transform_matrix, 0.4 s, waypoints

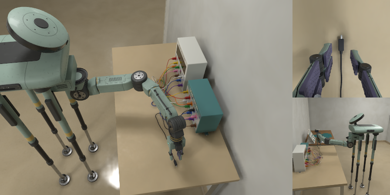R 726 -427 62, 2 -23 -97, -99 -11 0, 34. Base. Camera 493 -907 1175, 9 63 -77, 99 -14 0
matrix: 0.109 -0.994 0.023 0.726 -0.966 -0.111 -0.232 -0.427 0.233 0.003 -0.972 0.062; gripper: 0.034
base: 0.000 0.000 0.000

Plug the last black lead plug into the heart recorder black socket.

matrix: 0.109 -0.994 0.027 0.726 -0.965 -0.113 -0.237 -0.429 0.238 0.000 -0.971 0.060
